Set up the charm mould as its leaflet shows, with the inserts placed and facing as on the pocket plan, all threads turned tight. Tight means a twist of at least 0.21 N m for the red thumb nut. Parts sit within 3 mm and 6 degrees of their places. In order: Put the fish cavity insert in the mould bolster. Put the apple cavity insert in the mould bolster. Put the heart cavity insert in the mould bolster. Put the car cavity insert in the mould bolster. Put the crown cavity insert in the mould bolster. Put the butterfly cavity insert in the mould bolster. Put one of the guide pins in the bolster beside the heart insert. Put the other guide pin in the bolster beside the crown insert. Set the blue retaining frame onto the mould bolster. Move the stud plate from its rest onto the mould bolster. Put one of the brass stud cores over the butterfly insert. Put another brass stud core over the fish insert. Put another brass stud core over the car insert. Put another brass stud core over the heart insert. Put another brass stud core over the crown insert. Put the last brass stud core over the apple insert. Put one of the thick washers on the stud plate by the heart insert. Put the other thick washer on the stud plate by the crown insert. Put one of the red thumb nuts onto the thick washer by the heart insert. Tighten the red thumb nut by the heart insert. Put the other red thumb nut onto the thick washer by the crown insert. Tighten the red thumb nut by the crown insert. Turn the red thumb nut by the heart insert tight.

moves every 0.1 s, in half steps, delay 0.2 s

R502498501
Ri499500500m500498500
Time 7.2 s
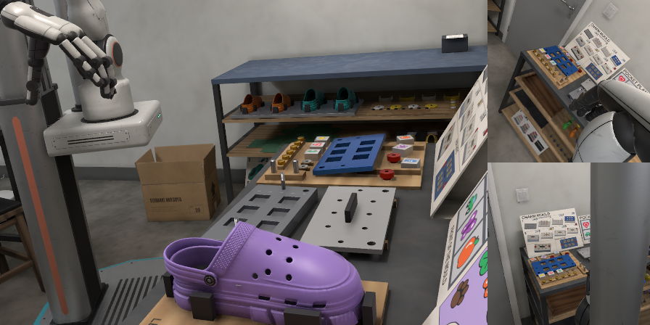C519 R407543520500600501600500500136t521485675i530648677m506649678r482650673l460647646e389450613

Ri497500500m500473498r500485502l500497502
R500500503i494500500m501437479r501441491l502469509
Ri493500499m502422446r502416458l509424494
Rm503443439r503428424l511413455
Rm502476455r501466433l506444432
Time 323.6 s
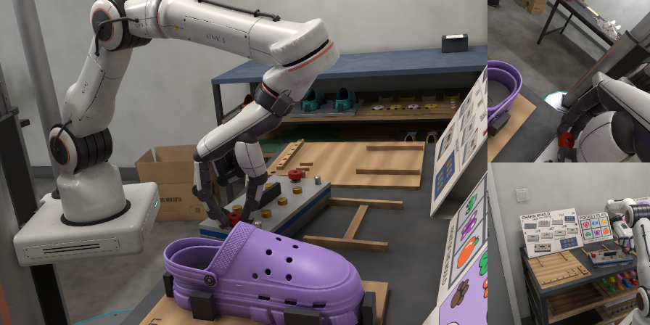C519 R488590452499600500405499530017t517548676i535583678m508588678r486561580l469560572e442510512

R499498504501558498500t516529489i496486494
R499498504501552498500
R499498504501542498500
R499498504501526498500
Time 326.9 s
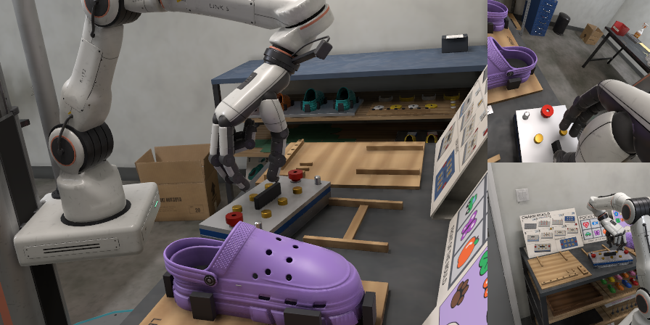C519 R499581470505600496404503473034t521539676i534594678m509595678r486557593l470555584e435499530

R526498544500446503500
R526498544500444503500
R526496544500444503500
R526496544502446501500
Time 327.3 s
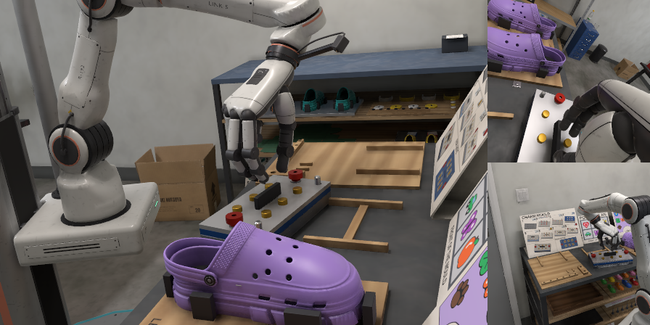C519 R505581480503600497423500436034t521539676i534594678m509595678r486557593l470555584e431496537

R526498544502446501500
R526498541502446501500
R526498541502448501500
R522502536503454500500
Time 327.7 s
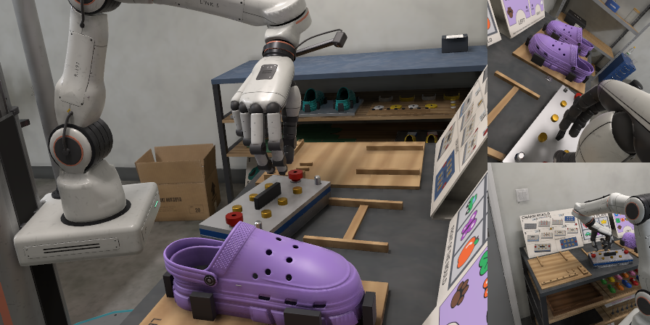C519 R511581489500600499456499410034t521539676i534594678m509595678r486557593l470555584e424492543

R517508529503462500500
R511512522501472498500
R507512516500484497500
R502506507500494497500
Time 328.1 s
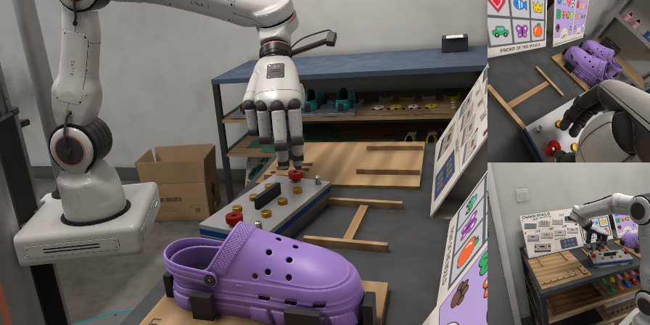C519 R517583497499600500490500401034t521539676i534594678m509595678r486557593l470555584e417490546

hold
hold
R498498499
hold
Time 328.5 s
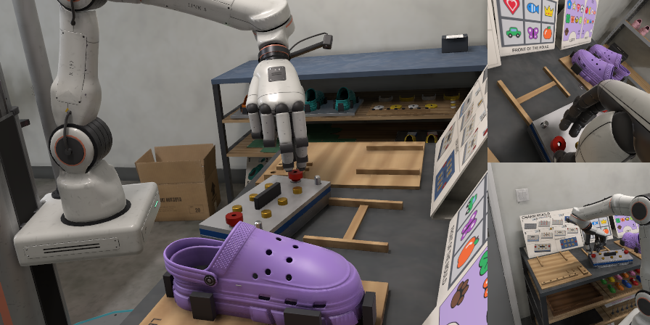C519 R517584498500600500493500400034t521539676i534594678m509595678r486557593l470555584e416490546

R497498497
hold
hold
R498498499
hold
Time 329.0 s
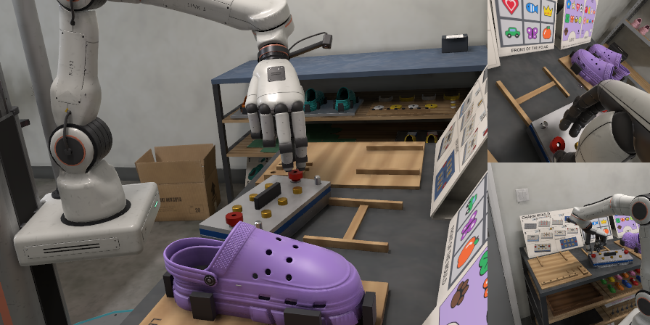C519 R517583497500600500493500400034t521539676i534594678m509595678r486557593l470555584e416490546

hold
R500510500
R500524500
R499532502
R499530502
R497518500
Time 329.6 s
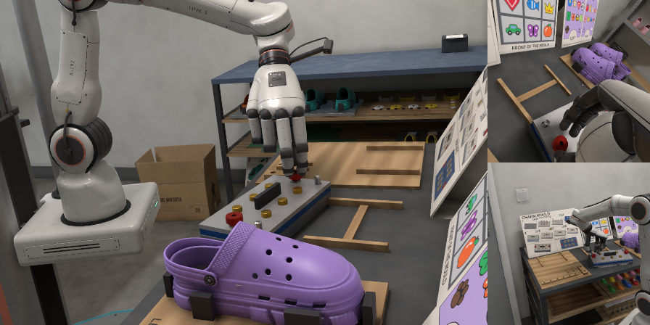C519 R517588498500600500493500400034t521539676i534594678m509595678r486557593l470555584e418491546

R498506499502498501500
hold
hold
Rt500501500i500499500m500498499
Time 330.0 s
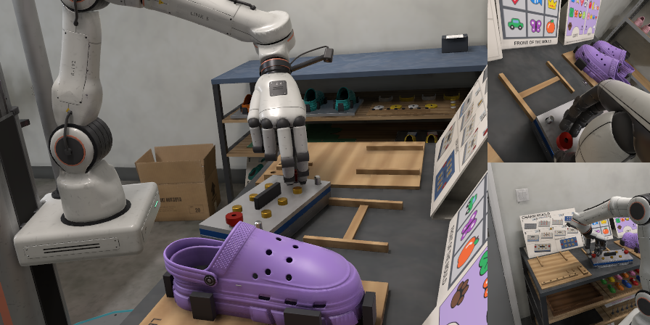C519 R517590497499600501493501400034t521539676i534594678m509595678r486557593l470555584e418491546

Rt500504500i500496500m500494499
Rm500495500
Rt500504500i500496500m500496500
Rt500503500i500496500m500496500
Rt500503500i500496500m500495500
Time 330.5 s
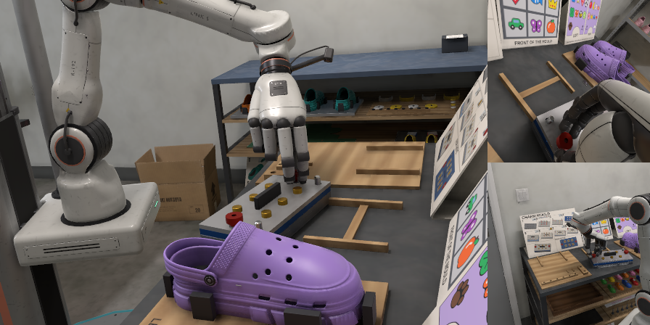C519 R517590498499600501493501400027t521542676i534591678m509590677r486557593l470555584e418491546

Rt500499500i500496500
Rt501500500i499500500m501500500
Rt501510498i499497499m500496498r500500499l500501499
R499500502t502522494i498492497m500491496r500500496l501501497
R499500502500502500500t503531489i498486495m499486493l501501496
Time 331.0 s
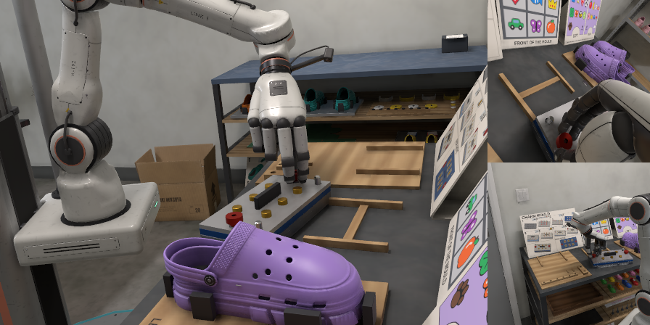C519 R517590497499600501493501400023t521543677i534587678m509587678r486557593l470555584e418491546

R500498500498520499500t502524492i498488496m499488495r500500496
R501498498500542500500t501520494i499489497m499489496r500500496l501501496
R500498497500564500500t503521494i498489497r500500496
R500498497500582500500t506524492i498488496m500487495r500501496l500501497
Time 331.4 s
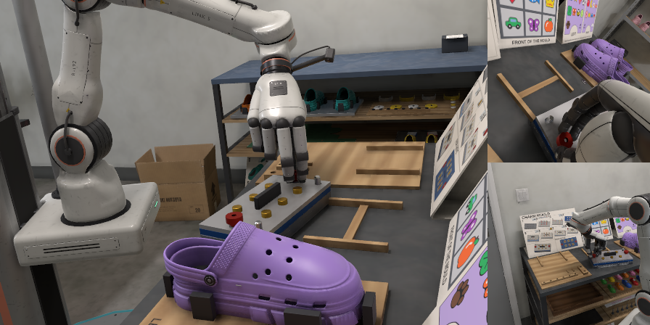C519 R517591498500600500487500401018t521547676i534586678m509586677r486557589l470556581e420491546

R498498499500580500500t509528491i497488496m500486494r499501496l500501497
R497498500502564501500t513529490i497488496m499484493r499501496l500501497
R499498502502540501500t515529490i497488496r499501496l500501497
Rt517529490l500501497
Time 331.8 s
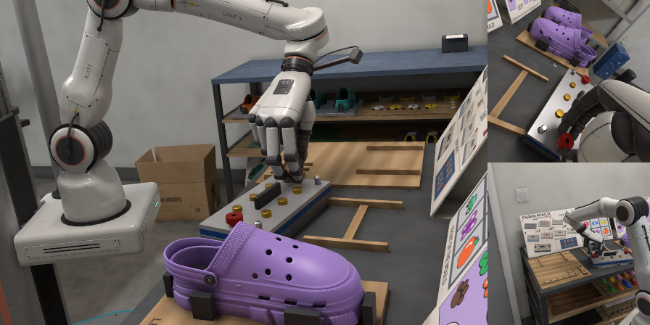C519 R518590497500600500439500421017t513547675i534584677m509587678r486558585l470558577e435497543

hold
Rt518528491i496486495r500502499
Rt515524493i497488496m500489495
R500498497501498498500t507510498i499495499m500495498r500501500
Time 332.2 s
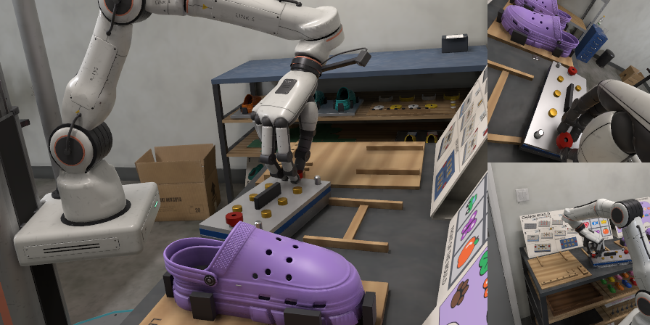C519 R517590498500600500426500433015t512549675i535585678m508585677r486559580l469559573e440500542

R500498497501494498500t500499500i501500500m500501500r500499500
R501498498500482500500t500499500i500501500m500501500
R501498498500470500500t500499500i500502500m500502500r500499500
R498498499500460500500t501498500i499502500m500502500l500500501
R498498499500454500500t501496500i499504500m500504500r500500501
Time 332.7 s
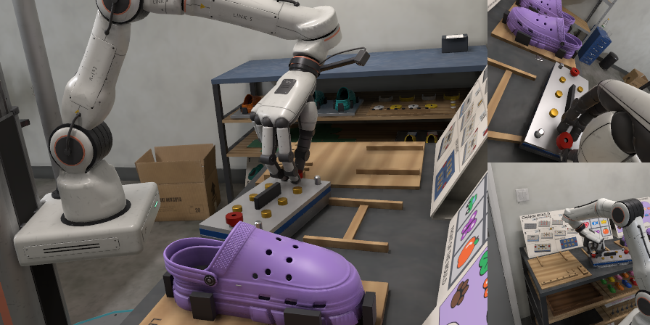C519 R517590498500600500431500428018t511547675i536586678m507586678r486559580l469559573e438499542

R500498500500468500500t506493500i499506500m501507500r500497504l500500504
Rt507494501r500499508l500499505
Rt507496501m501504500r500500506l501497508
Rt504499501r500499505
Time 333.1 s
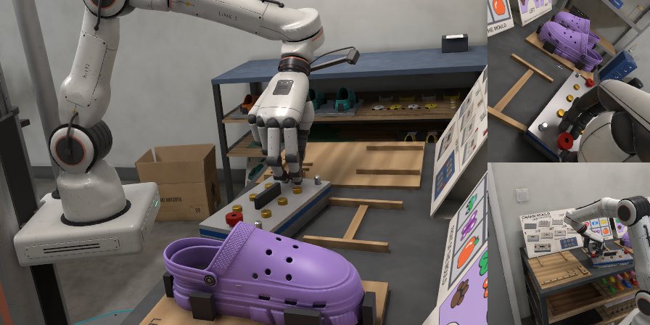C519 R517591498499600500453500412027t513543675i534591678m508591678r486558582l469559574e431495544

R497498500t503502500i500498500m501498500r500500507l501498506
Rt502506500i500495500m501495500
Rm500495500
Ri499495500m500495500
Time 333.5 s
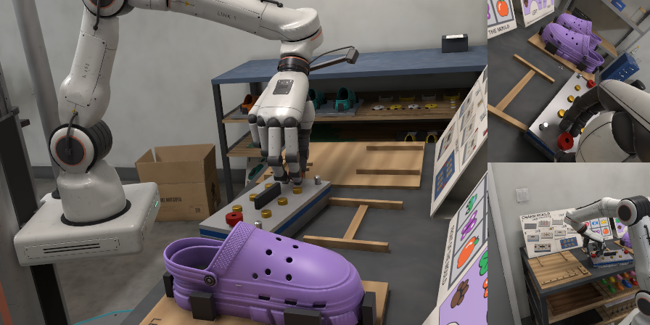C519 R518590498499600500454500411033t520539677i534593678m509594678r486556590l469556582e431495544

Rt500499500i499495500m500495500
Ri500499500m500495500
Rt500504499i500498499m500499499r500500499
Rt501516496i499493497m499494497r500501497l501500497
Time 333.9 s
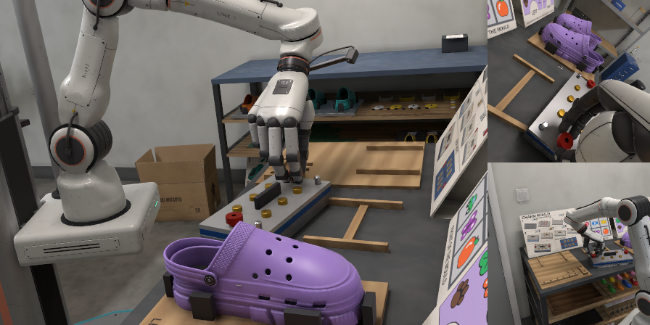C519 R517590498499600500454500411024t521543677i534587679m509588678r486557594l470556584e431495544

Rt503527492i498487496m499489495r500500496l501501496
Ri498487496m499488495r500500496
Rt503525492i498486496m500488495r500500496l501501496
R497498500501518498500t503526491m500487494r500500496
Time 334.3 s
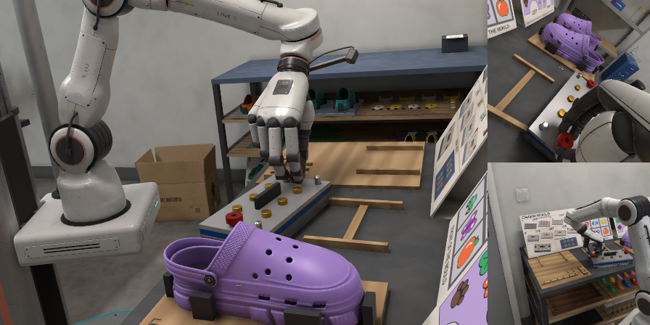C519 R517590498499600500454500411020t521546676i534586678m509587677r486557590l470556581e431495544

R497498500501542498500r500500496l501501497
R498498499500566500500t503527490i497486495r499501496l500501497
R498498499500582500500t505528490m498486494r499501496l500501497
R497498500502578501500t508529490m498484493r499501496l500501497
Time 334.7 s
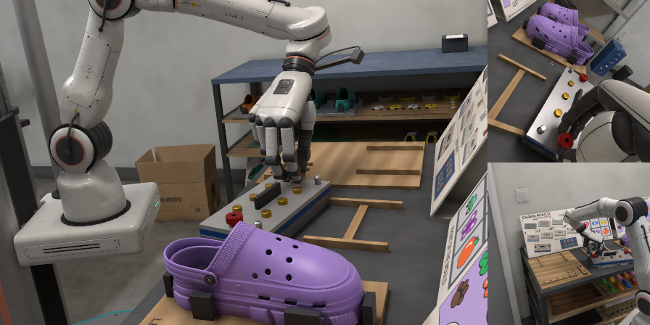C519 R518590498500600500436500423019t519546676i535584678m510588678r486557586l470557578e435497543

R496498502502562501500t509526491i497491496r500501496l500501497
R496498502502538501500t512526491i497490496l500501497
Rt514527491m499483493r500502498
R496498505503504500500
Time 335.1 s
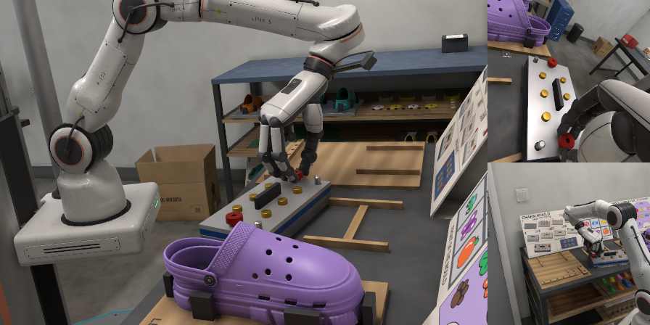C519 R518590497500600499406500465016t513548675i534582677m509588678r486558581l469559574e448505538

Rt516528491r499502499
hold
R496498505500508500500t518528491r499502499
R496498505500518500500
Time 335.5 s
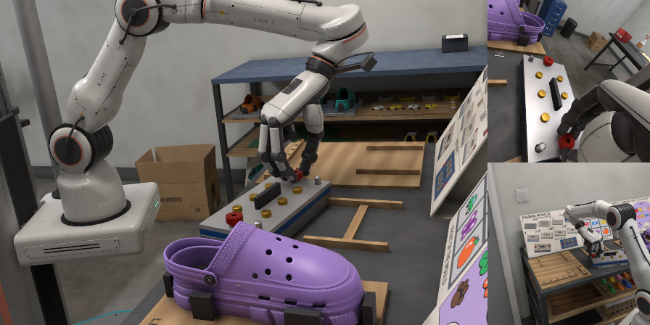C519 R518590497500600500405500467016t513548675i534582676m508588678r486560580l469559572e449506537

R496498505502524501500
R496498505503524500500t518528490i496490496
R496498505501518498500
hold
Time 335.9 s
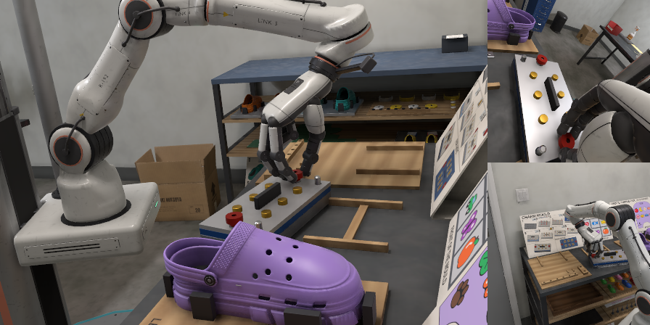C519 R518590497499600500402499479016t514548675i535582677m508588678r485561579l469559572e451508535

Rt520529490m500482492
hold
Rt515525492i497491497m500485493
Rt507510498i499496499m499493498
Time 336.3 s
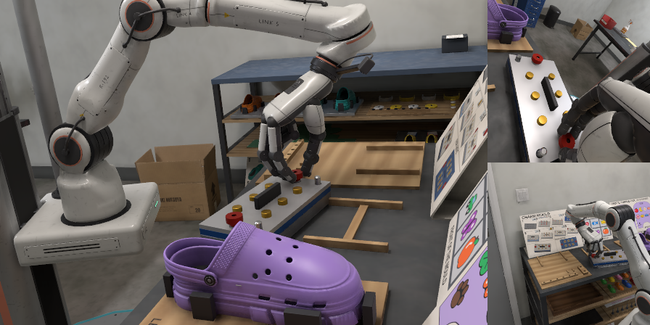C519 R518590497500600500401500483016t515547675i534582677m508588678r485561579l469559572e451508534

Rt499500500i500499500m499500500
Rt499499500i500501500m499501500
Rt500499500i499502500m500502500
Rt501498500i499503500m500502500
Rt502495500i499504500m500504500r500500501l500500501
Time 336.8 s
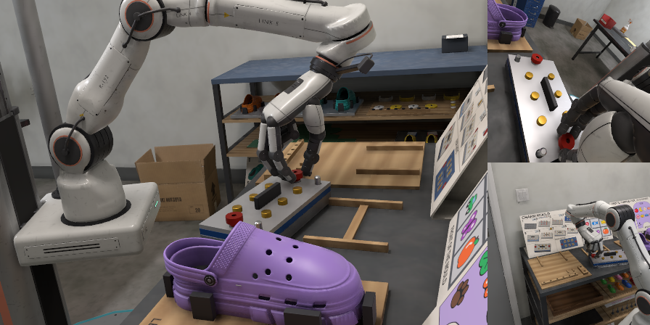C519 R518590497500600500401500484019t513546676i535583677m508590679r485561579l469559572e451508534

Rt505491500i499509500m501506500r500499502l500499502
Rt505493501i499510500r500497508l501497508
Rt505496501r500498505l501498505
Ri500503501r500498509l501498508
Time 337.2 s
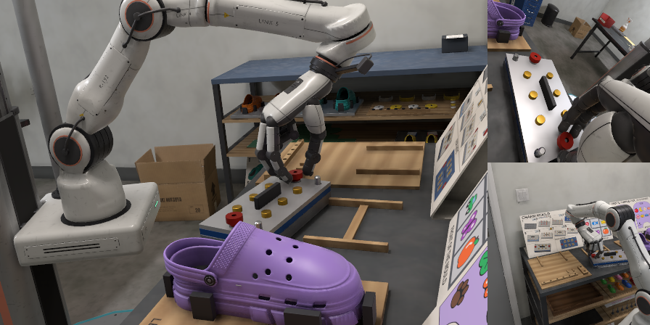C519 R518590498500600500401500484030t516541676i534590677m508594678r485561580l468559573e451509534

R498486499t502500500i500499500m500500499r500499507l501499506
R497472497500498500500i500499500r500499507
R491452498i500499500r500500503
R484440500500498500500r500500501
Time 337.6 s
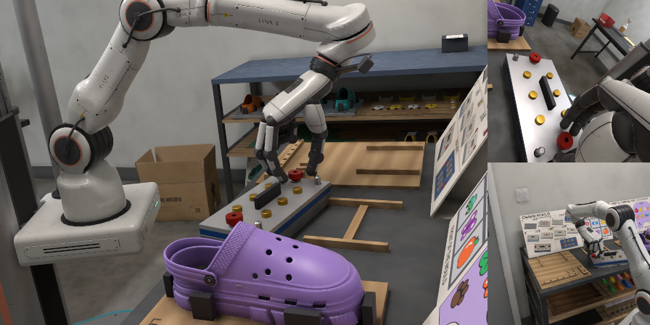C519 R518589498500600500401500484039t520537677i534597678m509597678r486558590l469556582e451508534

R472436509
R462442515
R463456514
R471468510
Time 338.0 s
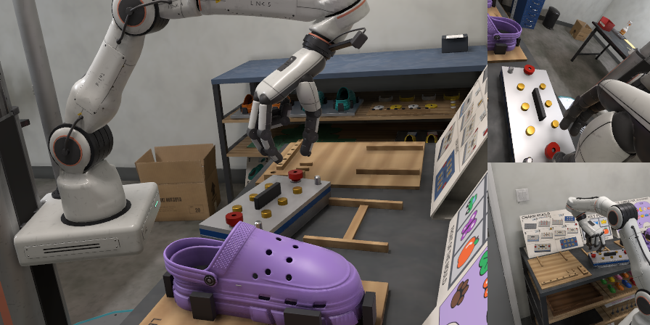C519 R515578498501600500401501483038t521537676i534596678m509597677r486558593l470556584e447505536

R482484506
R492494504
hold
R497500500
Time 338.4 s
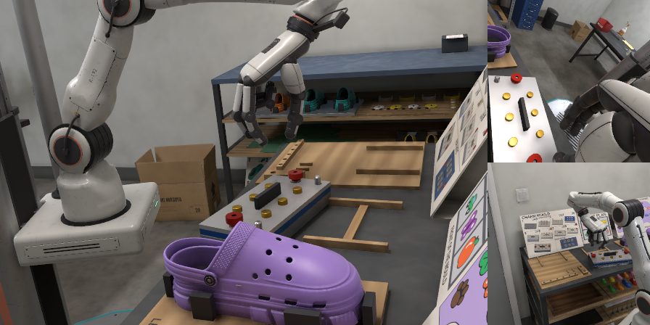C519 R509570500501600500402501483038t521537676i534596678m509597677r486558593l470556584e441501538

hold
hold
hold
R497498500
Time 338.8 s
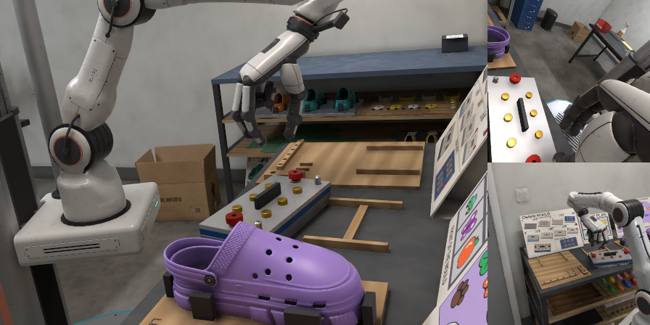C519 R509570500500600500401500483038t521537676i534596678m509597677r486558593l470556584e441501538

hold
hold
hold
hold
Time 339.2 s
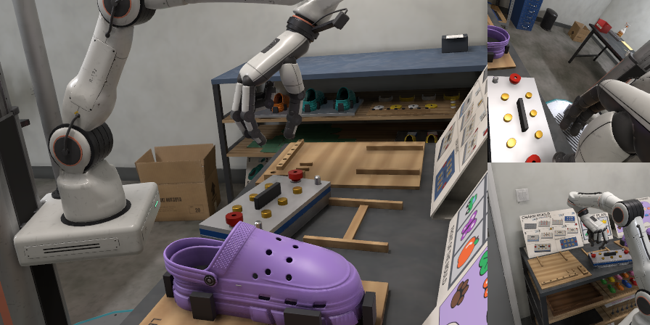C519 R509570500500600500401500483038t521537676i534596678m509597677r486558593l470556584e441501538

hold
hold
hold
hold
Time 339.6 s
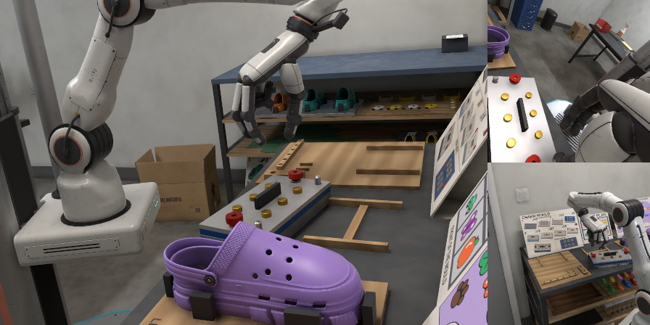C519 R509570501500600500401500483038t521537676i534596678m509597677r486558593l470556584e441501538

done
